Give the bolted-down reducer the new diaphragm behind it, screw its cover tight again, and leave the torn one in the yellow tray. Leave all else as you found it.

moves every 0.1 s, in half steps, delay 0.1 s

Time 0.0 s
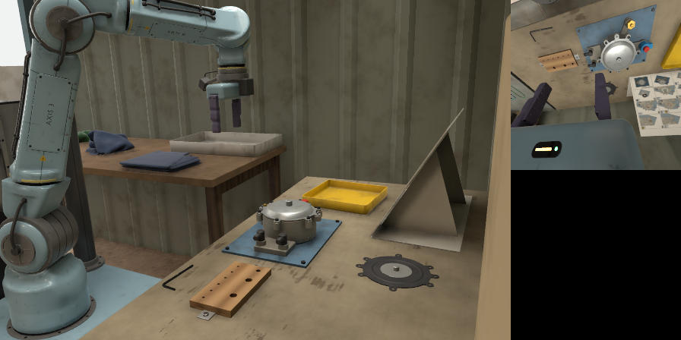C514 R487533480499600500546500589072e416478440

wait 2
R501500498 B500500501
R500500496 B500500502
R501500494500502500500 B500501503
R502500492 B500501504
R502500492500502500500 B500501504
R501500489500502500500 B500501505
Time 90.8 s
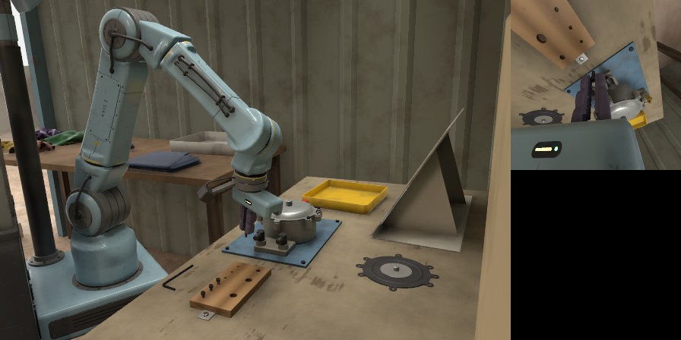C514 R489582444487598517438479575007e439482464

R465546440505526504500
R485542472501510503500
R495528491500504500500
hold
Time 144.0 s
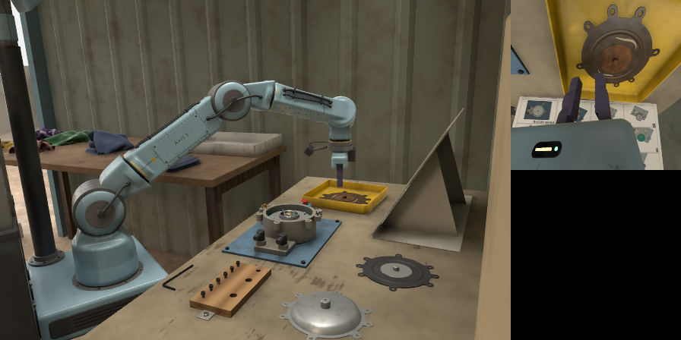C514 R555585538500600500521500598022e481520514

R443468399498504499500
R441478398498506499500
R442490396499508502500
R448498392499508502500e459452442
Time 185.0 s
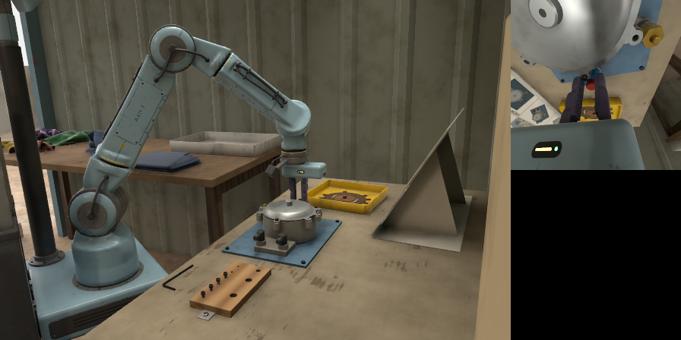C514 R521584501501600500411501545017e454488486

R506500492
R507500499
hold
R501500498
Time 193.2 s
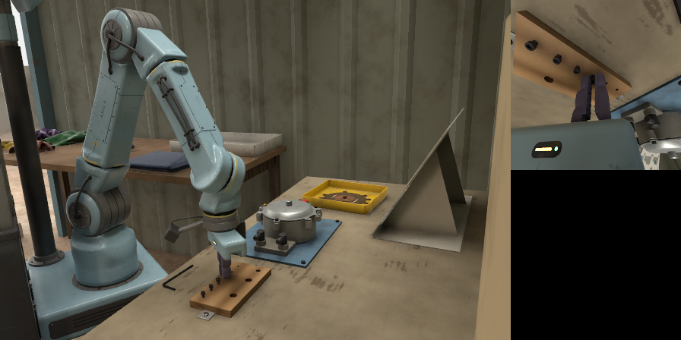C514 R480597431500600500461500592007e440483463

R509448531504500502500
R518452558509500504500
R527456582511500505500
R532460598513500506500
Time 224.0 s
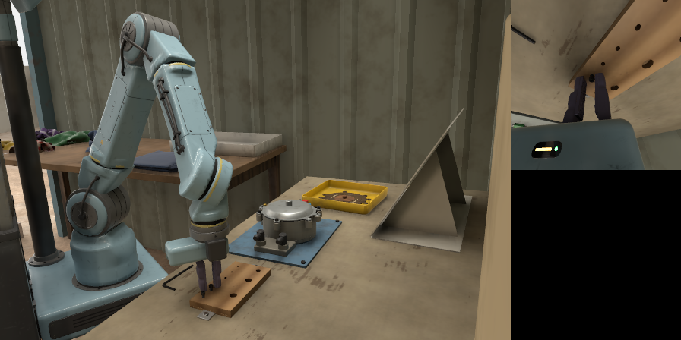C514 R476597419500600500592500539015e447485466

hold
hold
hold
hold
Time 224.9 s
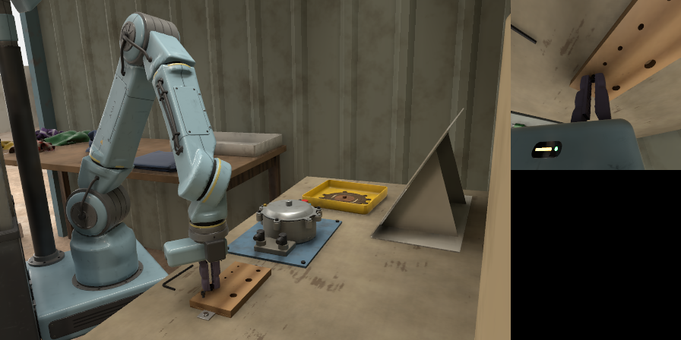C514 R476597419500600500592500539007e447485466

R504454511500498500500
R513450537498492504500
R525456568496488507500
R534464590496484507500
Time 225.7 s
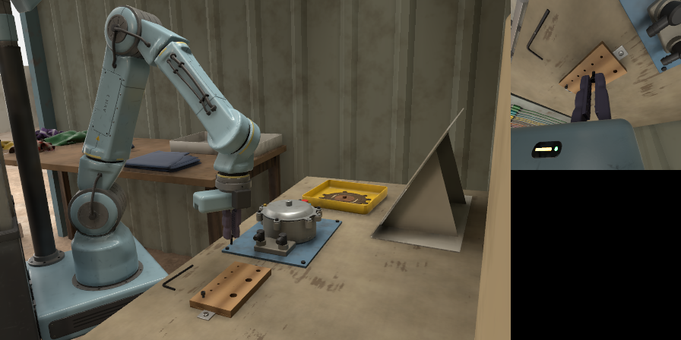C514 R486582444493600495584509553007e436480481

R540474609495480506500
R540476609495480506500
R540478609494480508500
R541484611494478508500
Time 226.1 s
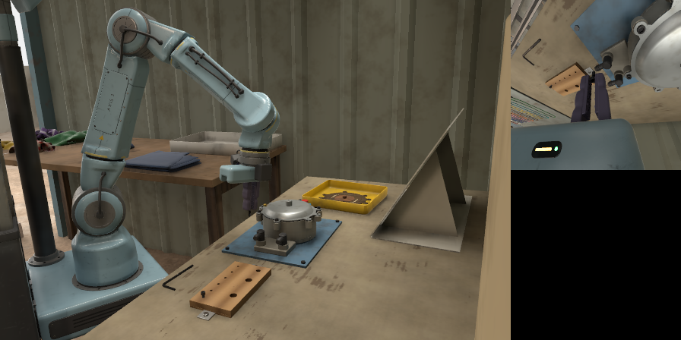C514 R494576468488599489575516565007e434480488

R540494609494480508500
R539502602493482505500
R536512591494482504500
R521526557496488503500
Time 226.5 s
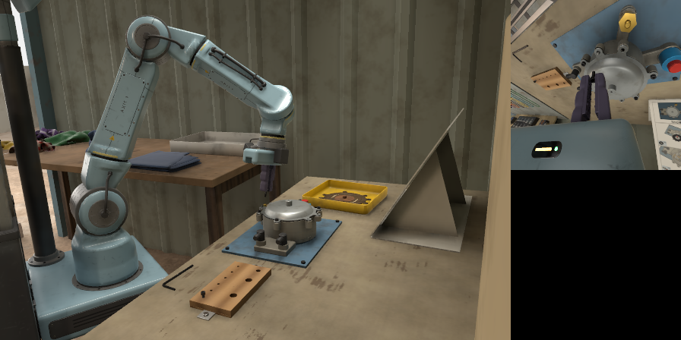C514 R504574491485597481563524574007e441483499

R508536524
R502526505
hold
hold
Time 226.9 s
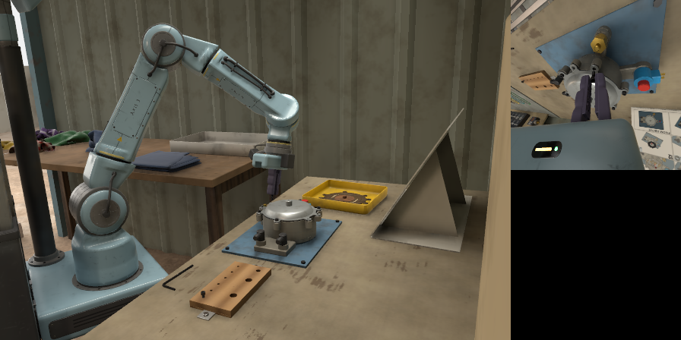C514 R507580499485597479558526577007e446487504

R499500497
hold
R499504497
R497508496
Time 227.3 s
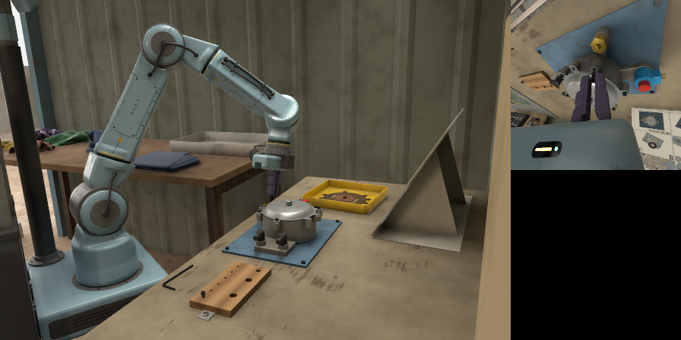C514 R506580499485597479558526577007e446487504

R497508496
R499506497501500503500
R502506501
R504504502500500500500
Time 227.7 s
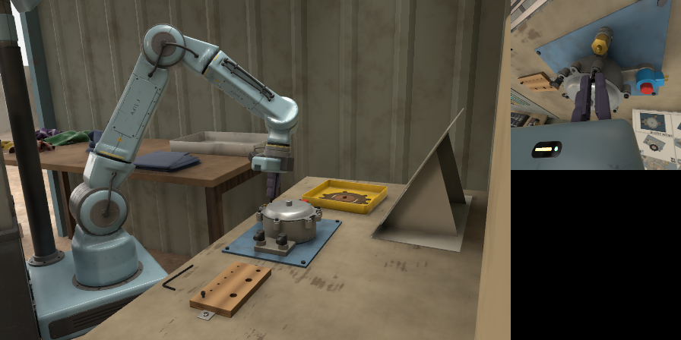C514 R506581498484597479558526577007e446487504

R503506504501500498500
R501506503504500497500
R500504500507500495500
R501502498514500489500
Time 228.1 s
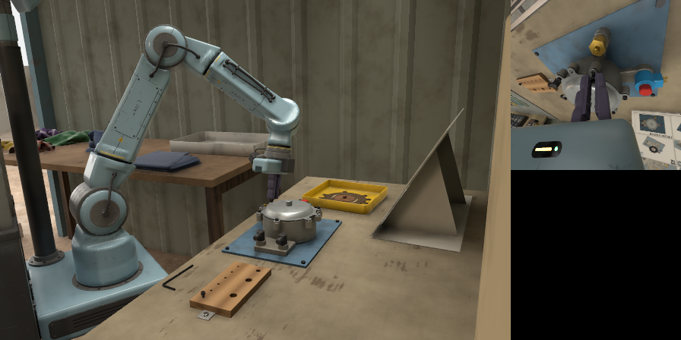C514 R506582499485597480558525577007e447487504

R501502498520500485500
R498500499521500484500
R496502498518500486500
R496502498513500491500
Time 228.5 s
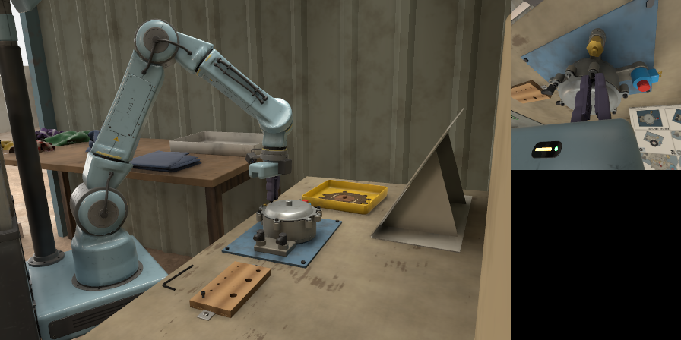C514 R506583498495600493560508579007e443484499

R499504497507500495500
R499504497504500497500
R500506500
hold
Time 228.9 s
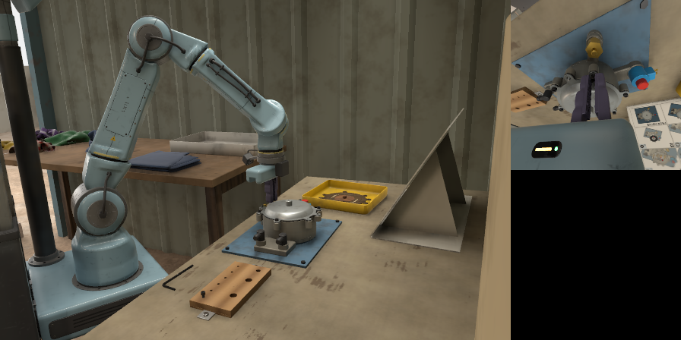C514 R506583498500600500560500580007e441483496

R500504500
hold
hold
R501504498500538500500
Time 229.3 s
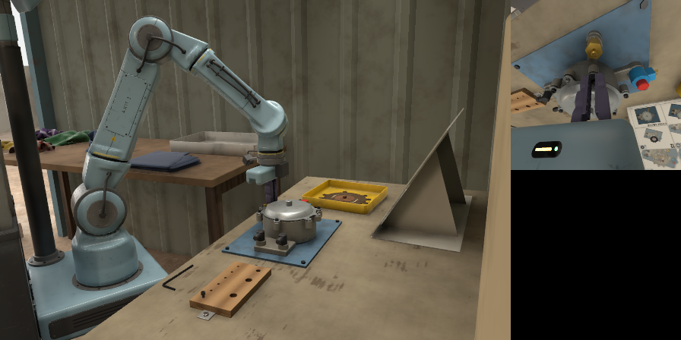C514 R506584498500600500560500580007e441483496

R502504496499570502510
R501504498499554502505
hold
R498498504
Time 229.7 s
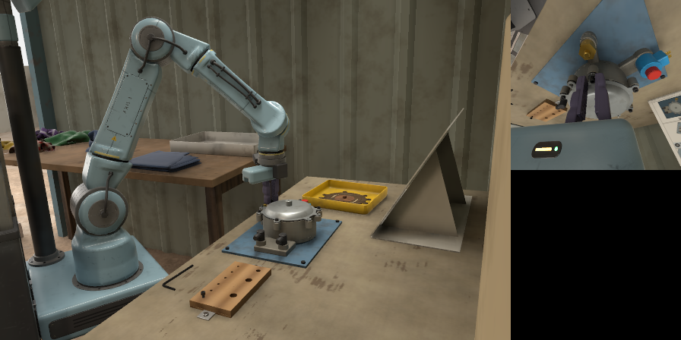C514 R506584498499600500584500555014e442484499

R495498506
R490498502
R486500493
R493500483
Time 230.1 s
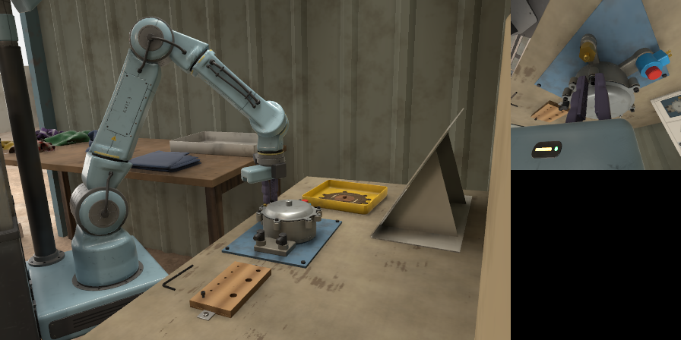C514 R506584499500600500584500555012e441483499

R502500474
R518500486
R523500507
R514500527
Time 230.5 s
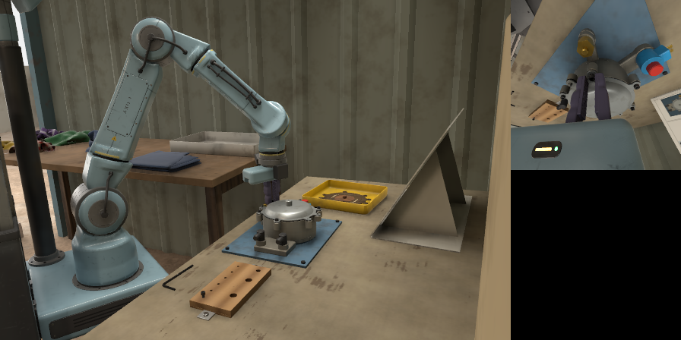C514 R508584497500600501584500554012e442484498

R495502529
R479500512
R474500490
R488500474
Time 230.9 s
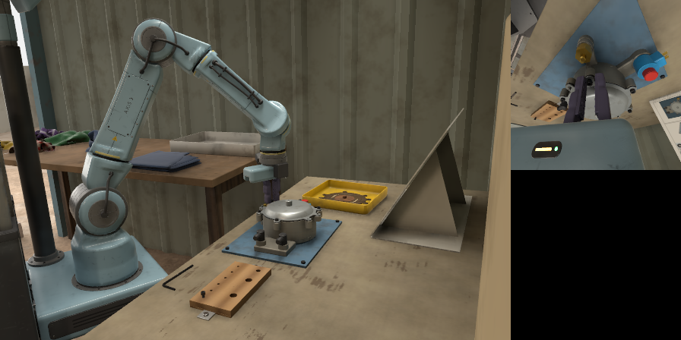C514 R506584499499600500584501555012e441483499

R505500471
R519500485
R525500508
R514500527
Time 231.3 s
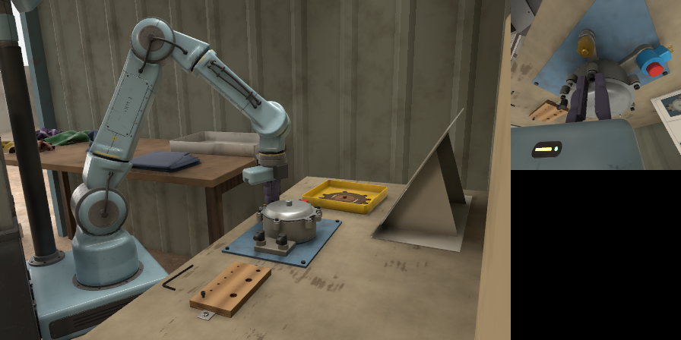C514 R508584497500600501584500554013e443485499

R493502528
R479500512501500498500
R477500489
R488500474
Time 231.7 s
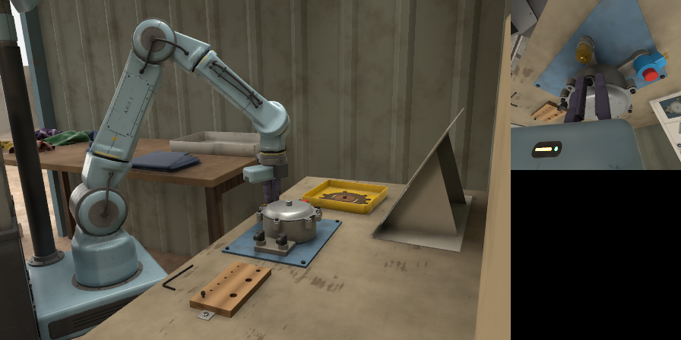C514 R506584500499600500584501554012e442484499

R505500471
R519500485
R525500508
R514500527
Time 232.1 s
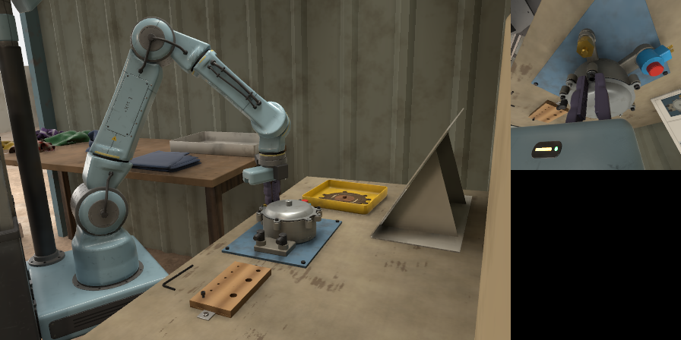C514 R508584497500600501584500554012e443485499

R495500529
R479500512
R477500489
R489500472
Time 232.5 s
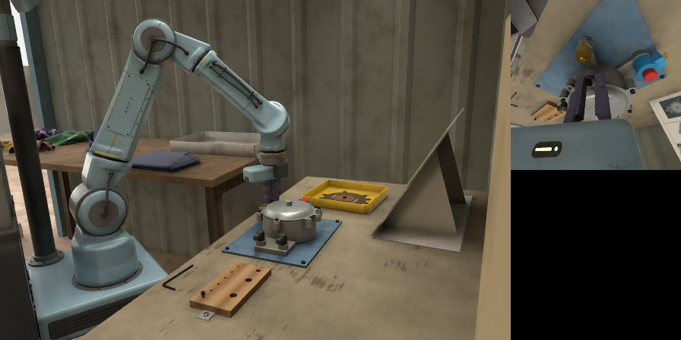C514 R506584500499600500584501554012e442484499

R506500470
R519500485
R524500510
R514500527
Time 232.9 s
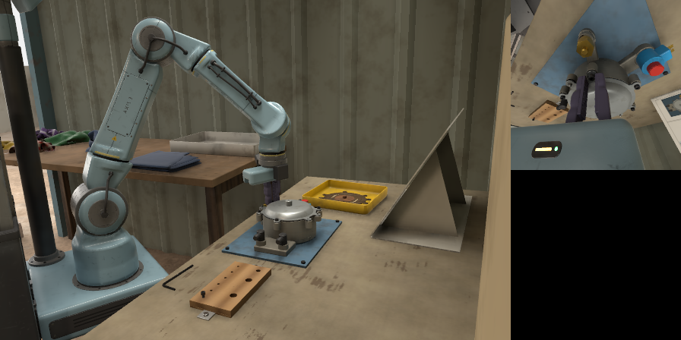C514 R507584497500600501584500554013e443484498

R494500526
R479500512
R477500489
R489500472
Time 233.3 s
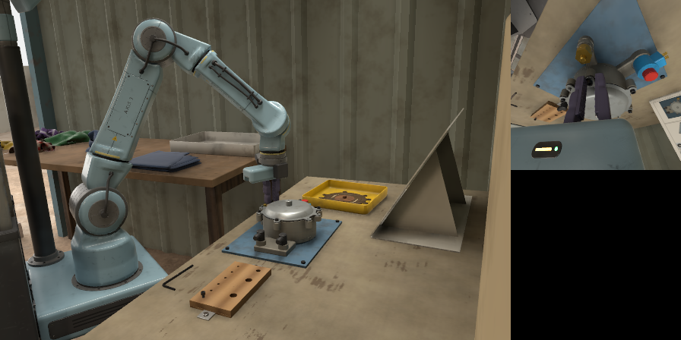C514 R506584500499600500584501554012e442484499

R506500470
R519500485
R522500509
R514500527
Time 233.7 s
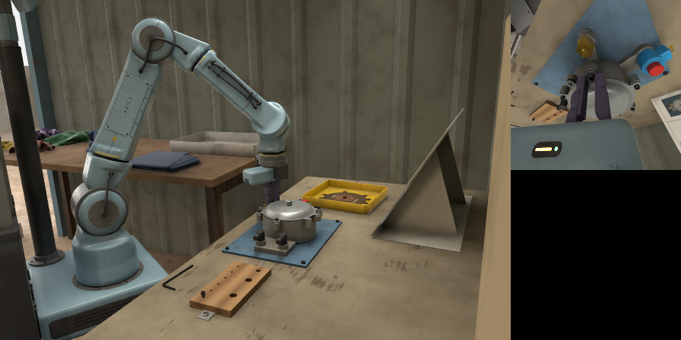C514 R507584497500600501584500554013e443484498

R496502527
R488500516
R487500498
R492500494
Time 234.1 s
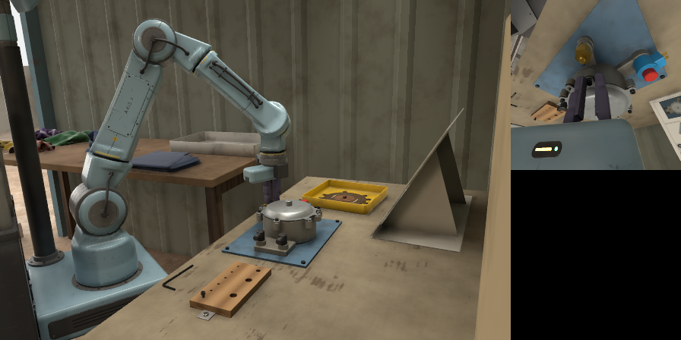C514 R507584500499600500584501554014e442484500

R497500496
hold
hold
R493500496
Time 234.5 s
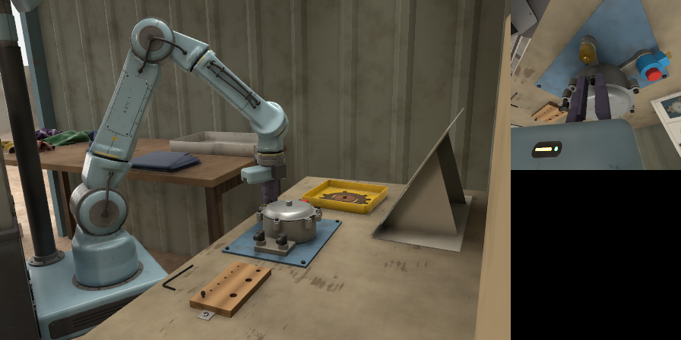C514 R506584499500600500584500554012e441484499

R489500490
R496500480
R504500473
R519500485
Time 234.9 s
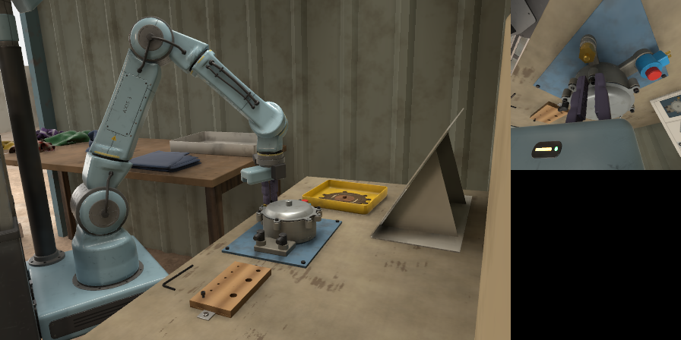C514 R506584498501600501584499555012e441483498

R525500508
R515502525
R496502527
R480500513
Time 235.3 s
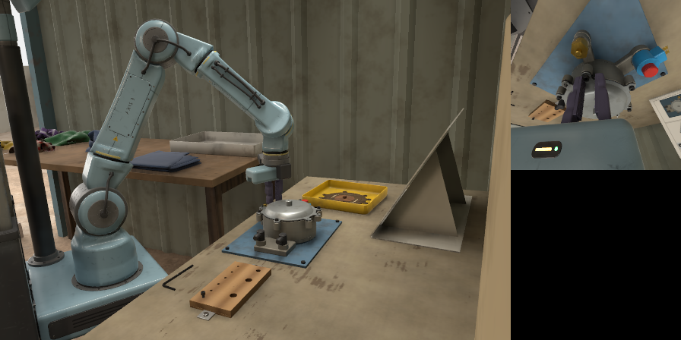C514 R508584498499600500584501554015e444485499

R476500490
R489500472
R506500470
R519500485
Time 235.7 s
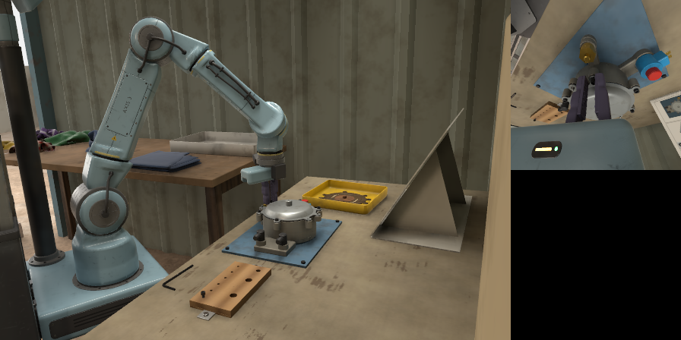C514 R506584498500600501583499555012e441483498

R525500508
R514502527
R496502527
R480500513
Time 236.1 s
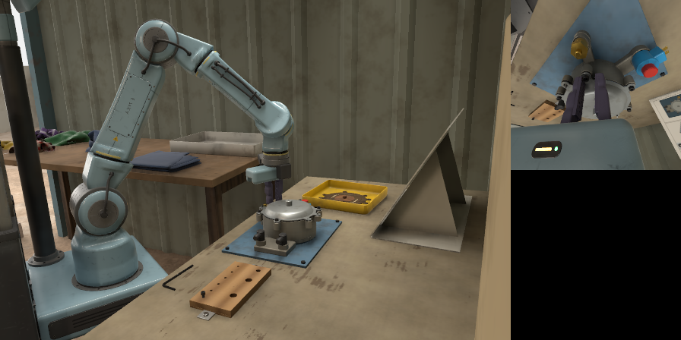C514 R508584498499600500584501554016e444485500

R476500490
R488500474
R506500470
R519500485
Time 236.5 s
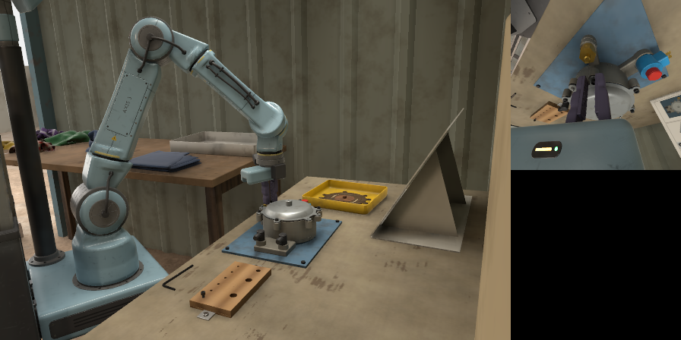C514 R506584498500600501583499555012e441483498

R525502508
R514502527
R496502527
R480500513
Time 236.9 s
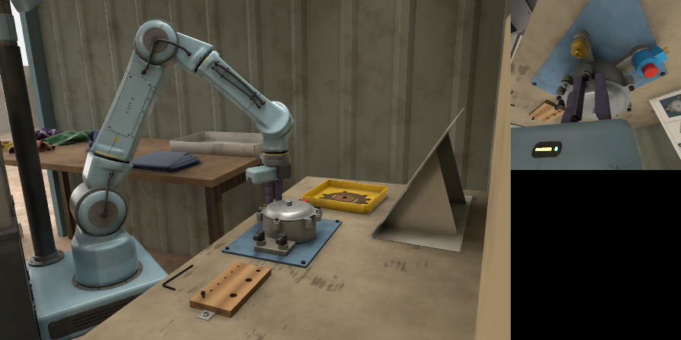C514 R508584498499600500584501554016e444485500

R476500490
R488500474
R505500471
R519500485
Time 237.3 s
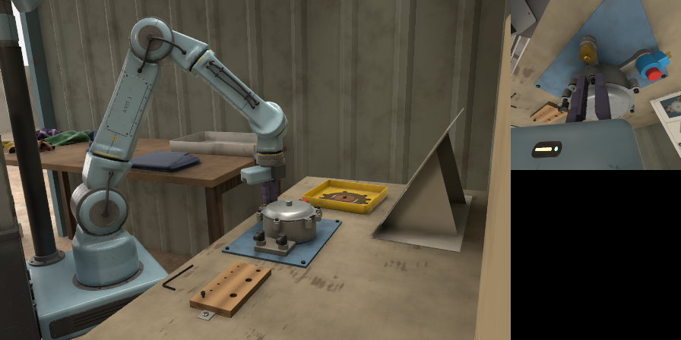C514 R507584498500600501584499555012e441484498

R525500508
R514500527
R498502528
R489496514
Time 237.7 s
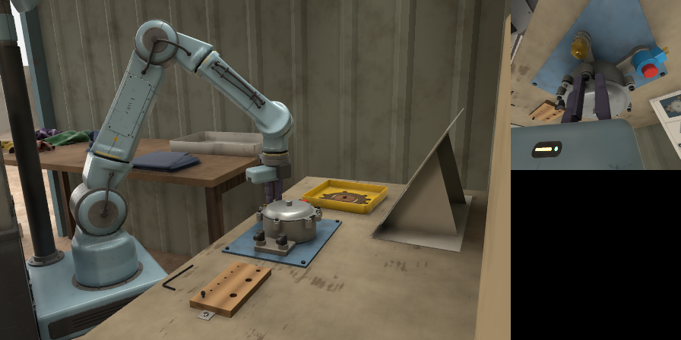C514 R508584499499600500584501554016e444485500

R490492497
R495492493
hold
hold
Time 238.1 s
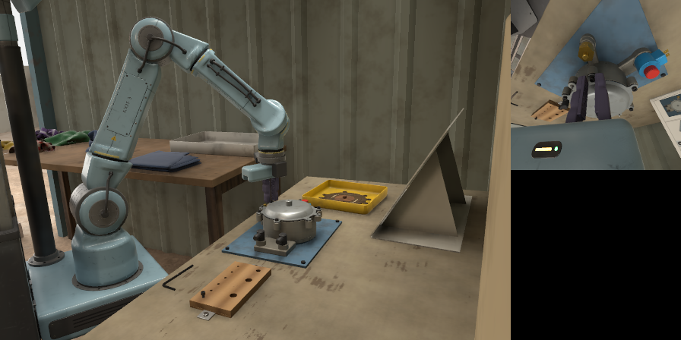C514 R506583499500600500584500554012e441484499

R498500499
R497496496
R494478484500500500503
R490462466500502500500
R474472430500504500500
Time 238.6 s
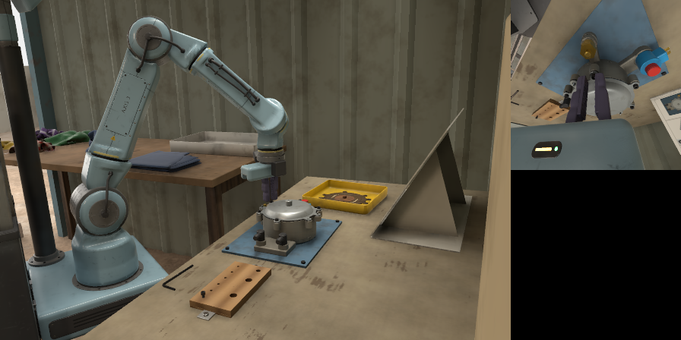C514 R506581497500600500584500554013e439483498

R461494397500506500500
R458506381500508500500
R456514381500508500500
R456520381500508500500
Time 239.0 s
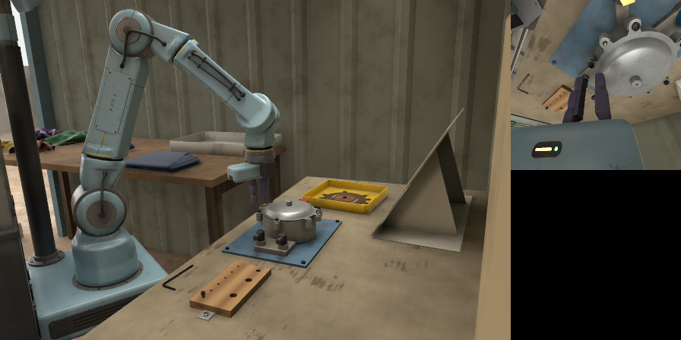C514 R498578478500600500586500551015e433479489

R458524381499506502500
R458524381499506502500
R458524381498508499500
R455524382498508499500
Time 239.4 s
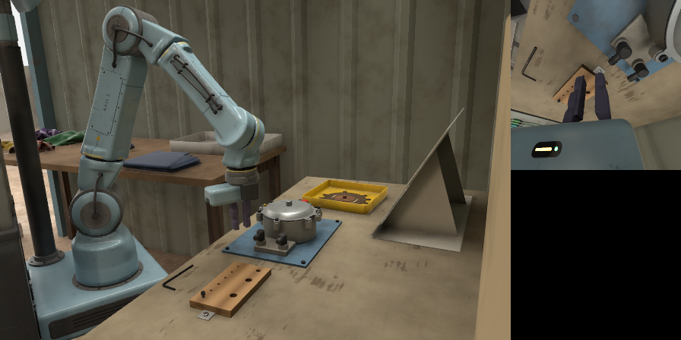C514 R489583451499600501589500546015e434479481

R456526381499506502500
R459526384500506500500
R460526389500508500500
R469528418
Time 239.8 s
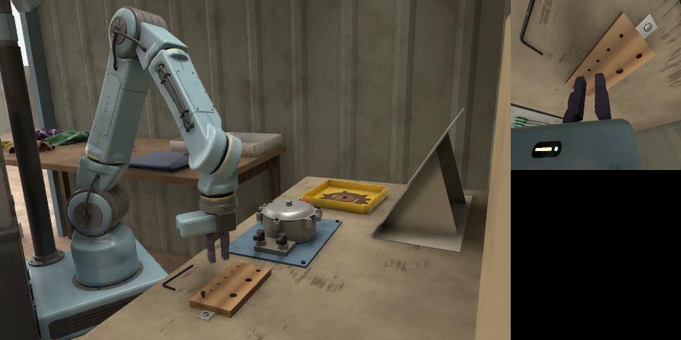C514 R478590423500600501591500541015e443483468

R482530451
R492520480498502499500
hold
hold
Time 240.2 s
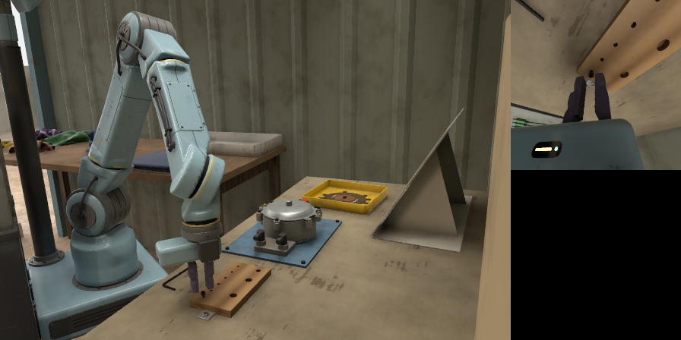C514 R474594413500600500592500539015e446485463

hold
R502506501499500502500
R501512503
R499512502
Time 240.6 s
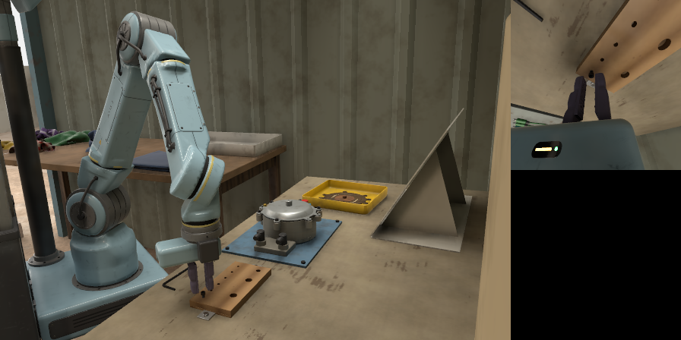C514 R474595413500600500592500539015e447486464

R496508498
R499506497
R498502499500500500485
hold
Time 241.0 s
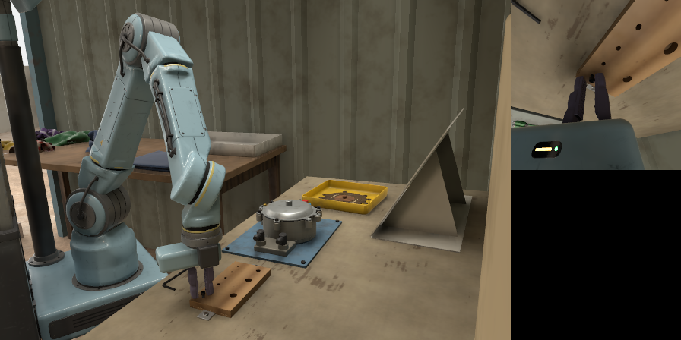C514 R474597413499600500592501539015e448486463

hold
hold
hold
hold
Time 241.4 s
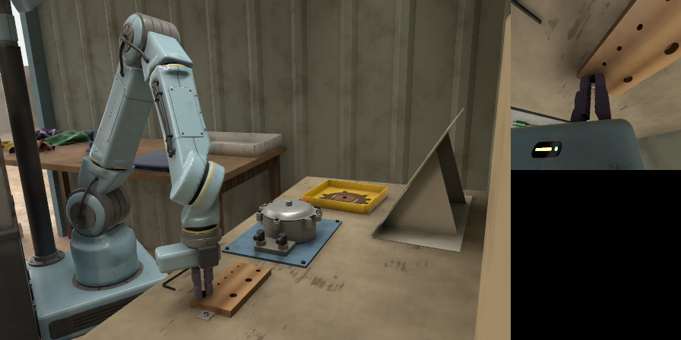C514 R473597413499600500592501539007e448486463

hold
hold
R500496500
R501474503
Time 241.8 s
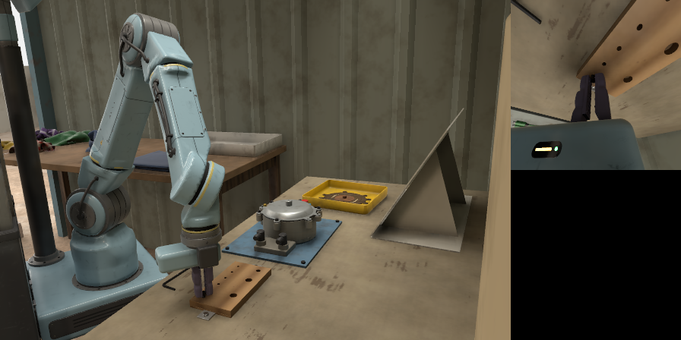C514 R473597413499600500592501539007e448486463

R509452509499498502500
R531450533498490504500
R555460560496484507500
R571468577496480509500
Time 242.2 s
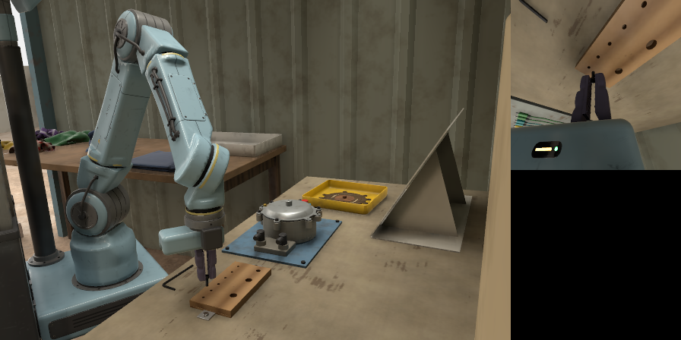C514 R477589417498600499591502542007e444483468

R582472587495476511500
R583476590493476510500
R583476590493476510500
R581476589494476508500
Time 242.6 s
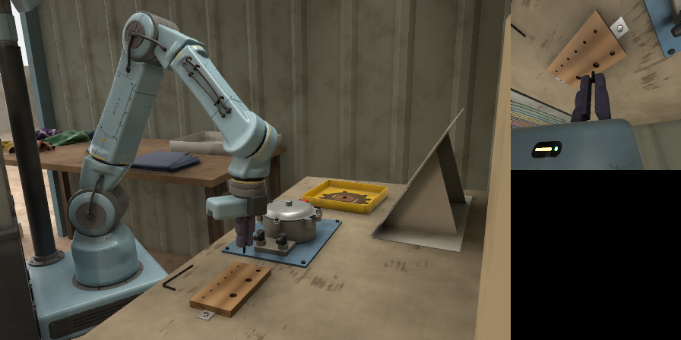C514 R496582437490599493581512558007e447484481

R584476588494476508500
R585476590493476510500
R584478588491476509500
R576486582492478507500
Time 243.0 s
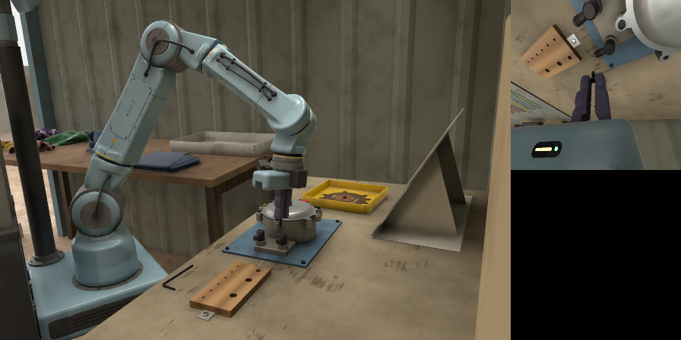C514 R512577454486598486569520569007e453488488

R566496570493480505500
R540520542
R515538514500496500500
R502528501
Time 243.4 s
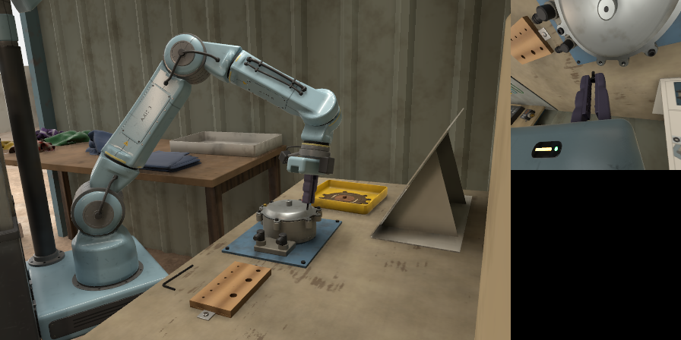C514 R526577468483596479558527577007e462494496

R500510500
R498500499
hold
hold
